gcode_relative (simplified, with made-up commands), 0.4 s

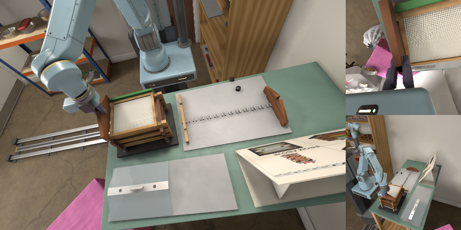R 497 -163 221, 1 0 -100, -6 100 0, 11. Base. Camera 821 139 650, -51 -11 -86, 11 98 -19

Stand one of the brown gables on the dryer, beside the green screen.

G91 G1 X-0.6 Y0.2 Z-16.5 A0.0 B0.0 C0.0 S0.0
